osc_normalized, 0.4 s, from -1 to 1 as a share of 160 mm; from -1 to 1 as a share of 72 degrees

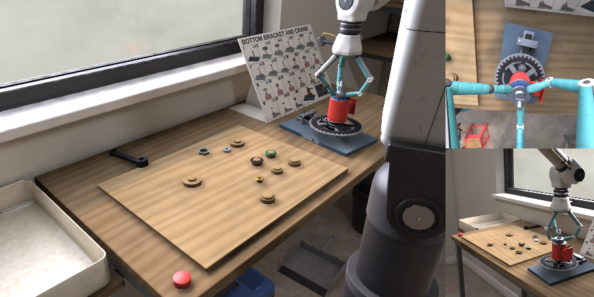R 159 -697 122, 1 0 -100, -75 -66 0, 33, tips 0 -22 166, 19 11 166, -20 13 166. Base. Camera 72 459 532, 33 -82 -46, -93 -38 0

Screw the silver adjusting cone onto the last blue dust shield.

[-0.006, -0.003, 0.006, 0.000, -0.001, -0.289, 0.80, 0.000, 0.000, 0.000, 0.000, 0.000, 0.000, 0.000, 0.000, 0.000, 0.000, 0.000, 0.000]
